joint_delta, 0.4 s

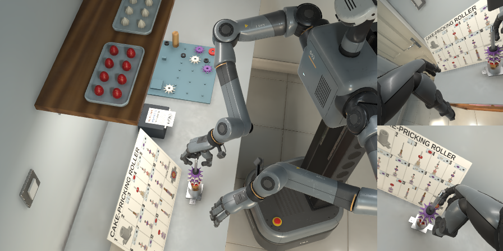R joints 82 29 -93 99 48 -80 134, 574 72 980, 5 21 -98, 85 -53 -7, 18, tips 17 23 108, 26 69 109, 6 44 75, -13 40 66. L joints 22 93 -35 131 50 -54 61, 531 302 1049, 1 0 -100, -100 0 -1, 96, tips 17 13 122, 29 -106 123, 6 -107 125, -18 -107 121. Torso joints 736. Base. Camera 841 835 2437, -16 -53 -83, -96 28 1

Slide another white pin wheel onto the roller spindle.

R475656474663460495535507t500495500i500505500m500500500r500500500 L500500500499500500500500 B500500500
